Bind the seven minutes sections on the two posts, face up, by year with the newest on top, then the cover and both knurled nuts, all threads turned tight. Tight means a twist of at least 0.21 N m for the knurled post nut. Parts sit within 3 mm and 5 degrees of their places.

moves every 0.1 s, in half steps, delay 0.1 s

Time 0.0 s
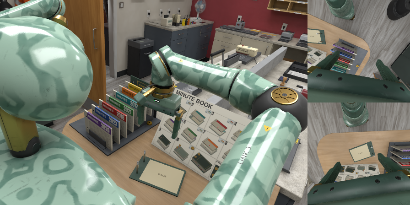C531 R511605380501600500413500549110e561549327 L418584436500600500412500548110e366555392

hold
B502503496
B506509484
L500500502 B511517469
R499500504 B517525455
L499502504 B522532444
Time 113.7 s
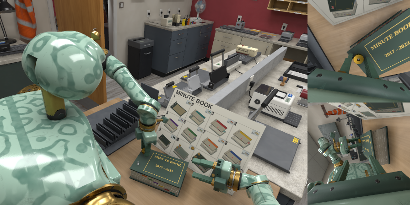C531 R549652387412517544515599493060e567609305 L505663415500600500545500411037e452579456

L499500498500380500500
L499500498500378500500
L500500500500378500500e495516504
L498500501500378500500
L499498498500376500500
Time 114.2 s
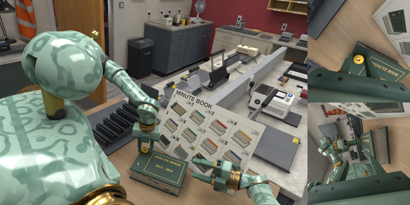C531 R549652387412517544515599492060e567608305 L504663415500600499600500500037e450585458

L499500498500378500500
L500500500500386500500
L498500501500428500500
hold
L499498498500496500500
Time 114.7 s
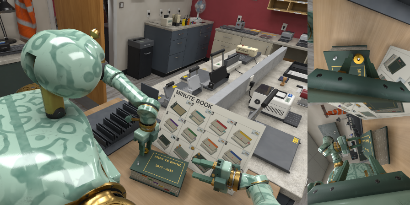C531 R549652387412517544515599492060e567608306 L504663416500600499556501583037e448591459

hold
L500500497500508500489
L499500498500550500500
L500498500500596500500e508474497
L500498500500616500500
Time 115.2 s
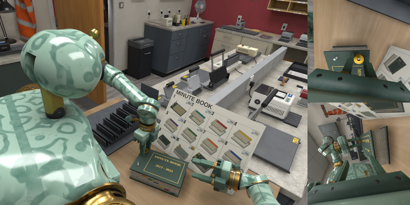C531 R549652387412517544516599492060e567608306 L504663415500600499566501575029e449590459

L500498500500622500500
L500498500502622499500
L500498500502622499500
L500498500500622500500e507470492
L500498500500622500500
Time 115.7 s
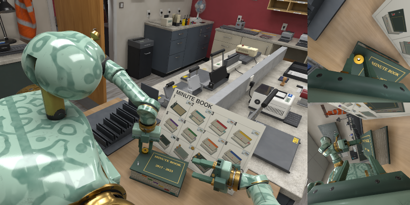C531 R549652387412517544516598493060e567609305 L504664415500600500597500477029e450584458

L500498500500622500500
L500498500502622499500
L500498500500624500500
L500498500500622500500
L500498500500622500500
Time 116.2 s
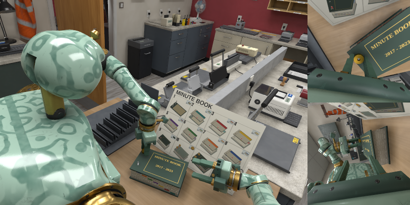C531 R549652387412517544515599492060e567608305 L504664415499600500522500403029e452578456

L502498499499622498500
L502498499499622498500
L502498499500622500500e506476491
L500498500500622500500
L500498500500624500500
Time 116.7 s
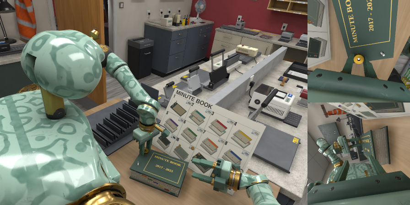C531 R549652387412517544516598492060e567608305 L504664415500600500423500436029e454573454

L499498498500622500500
L499498498500622500500
L499498498500624500500
L499498498500622500500
L499498498500620500500
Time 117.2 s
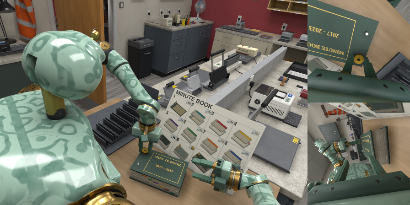C531 R549652387412517544515599492060e567609305 L504664415500600500409500542029e455570452

L499498498500622500500
L499498498500622500500
L499498498500614500500
L499498498500574500500
L500498500500522500510
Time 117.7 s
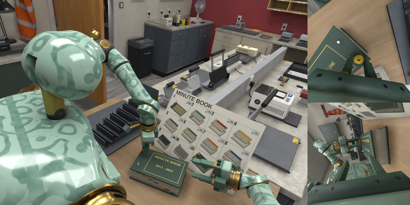C531 R549652387412517544515599492060e567609305 L504664415500600500494500600029e456568451

L500498500500456500508e500500500
L499498498500404500500
L499500498500382500500
L498500501500378500500
L498500501500378500500e498508504
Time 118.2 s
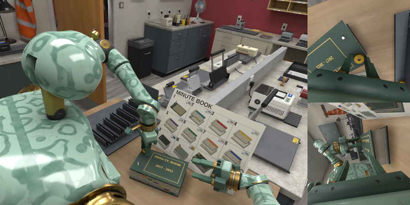C531 R549652387412517544515599493060e567609305 L504664415500600500453500588037e455568451

L500498500500378500500
L499500498500378500500
L499500498500380500500
L499500498500378500500
L500498500502376499500
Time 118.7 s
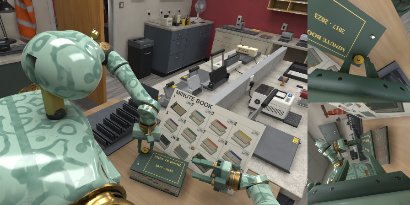C531 R549652387412517544515599492060e567609305 L504664415499600500400499497037e455571453

L499500498502378499500e496510505
L499498498502380499500
L500500500500380500500
L498500501499378498500
L498500501499378498500
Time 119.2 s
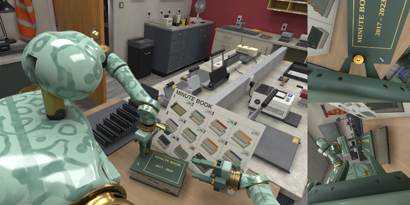C531 R549652387412517544516599493060e567609305 L504664415499600500459500409037e453575454

L499498498500376500500e498516504
L499500498501380502500
L499500498500378500500
L498500501500378500500
L500498500502378499500
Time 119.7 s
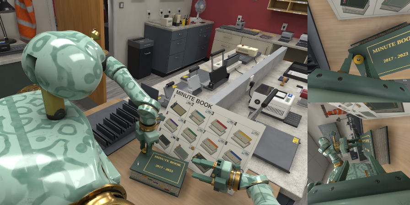C531 R549652387412517544515599493060e567609305 L504664415500600499564500423037e451580457

L499500498500378500500e498518504
L499500498500378500500
L499498498500378500500
L500498500500378500500
L499500498500380500500
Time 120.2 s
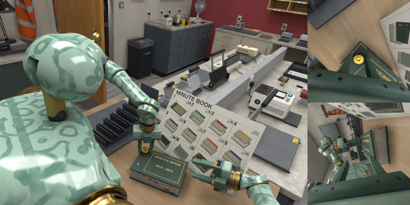C531 R549652387412517544515599492060e568609305 L504664415500600500597500523037e450586458

L500500500500386500500
L500500500500428500500
L497500500500470500500
hold
hold
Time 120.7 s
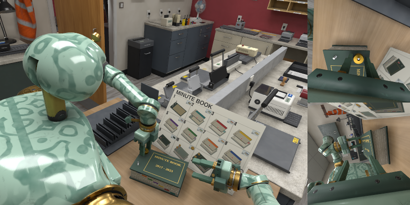C531 R549652387412517544515599492060e568609305 L504664415500600500554500584037e449591459

L500500500500550500489
L500500500500600500500
L500498500500622500500
L500498500500624500500
L500498500500622500500
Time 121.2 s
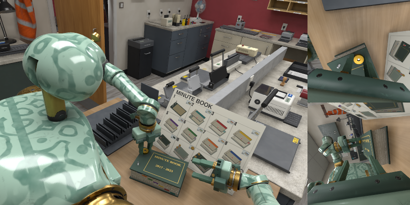C531 R549652387412517544516599493060e568609305 L504664415500600499591500542029e449588459

L500498500500622500500e508468491
L500498500502622499500
L500498500502622499500
L500498500500622500500
L500498500500622500500
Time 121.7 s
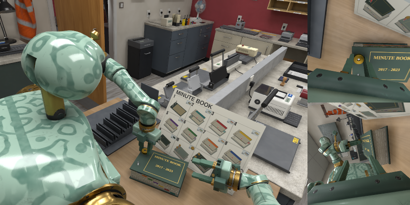C531 R549652387412517544516599493060e567609305 L504664415500600500578500437029e451581457

L500498500500622500500
L500498500502622499500
L500498500500622500500
L500498500500622500500
L500498500500622500500
